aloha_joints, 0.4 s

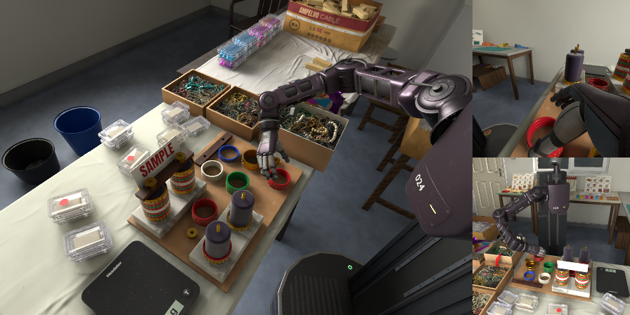R joints 38 67 -59 90 130 -71 -48, 354 -221 77, -53 37 -76, 48 87 8, 78, tips 13 -6 105, 18 84 105, 3 85 105, -11 85 102, -23 83 88. Torso joints 640. Base. Camera 497 326 693, -1 -68 -73, -99 -7 8
[0.661, 1.162, -1.027, 1.576, 2.266, -1.239, -0.836, 0.97, 0.013, -0.006, 0.105, 0.018, 0.084, 0.105, 0.003, 0.085, 0.105, -0.011, 0.085, 0.102, -0.023, 0.083, 0.088, 0.640, 0.000, 0.000, 0.000]

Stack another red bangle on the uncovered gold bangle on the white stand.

[0.651, 1.151, -1.030, 1.557, 2.259, -1.238, -0.853, 0.97, 0.012, -0.006, 0.105, 0.018, 0.085, 0.106, 0.003, 0.084, 0.105, -0.011, 0.085, 0.102, -0.023, 0.085, 0.088, 0.640, 0.000, 0.000, 0.000]
